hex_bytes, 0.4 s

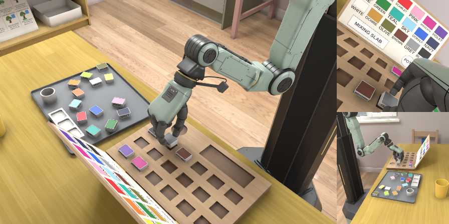R 6 684 626, 0 100 0, -77 0 -64, 13, tips 20 34 148, 20 78 150, 8 53 78, -13 50 70. Base. Camera 1607, 0 68 73, 100 0 0

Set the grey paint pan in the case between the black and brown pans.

8038028468007FF7ABFFF800800800800800800800800800800800800800800800
